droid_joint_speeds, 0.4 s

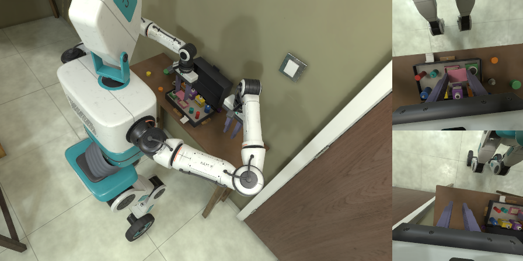R joints 111 71 -87 116 -74 108 -131, 368 -334 197, 0 0 -100, 4 100 0, 30. L joints 99 16 -95 94 99 -87 78, 431 18 89, -1 1 -100, 0 100 1, 55. Torso joints 293. Base. Camera -204 -559 980, 48 33 -81, 71 -69 14

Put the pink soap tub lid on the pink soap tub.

[0.00, 0.00, 0.00, 0.00, 0.00, 0.00, 0.00, 0.77, -0.07, -0.12, -0.02, -0.07, -0.06, 0.05, -0.03, 0.65, 0.000, 0.000, 0.000, 0.000]
